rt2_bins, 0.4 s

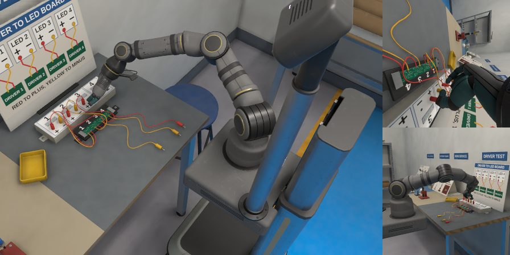R 614 134 87, 51 15 -85, -28 96 1, 11, tips 14 23 90, 14 56 92, 6 37 62. Base. Camera -154 730 1117, 32 -54 -78, -81 -58 7

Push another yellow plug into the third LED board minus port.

0 78 121 139 113 180 113 221 128 128 128 128 128 128 128 128 128 128 128 128
